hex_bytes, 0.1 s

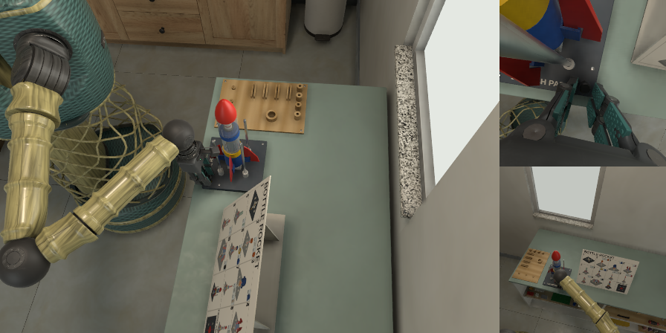R -216 1193 606, 15 99 -4, -23 0 -97, 28. Base. Camera 1236, -5 88 47, 100 6 0

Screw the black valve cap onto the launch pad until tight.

8058218028587FA5E1C10800800800
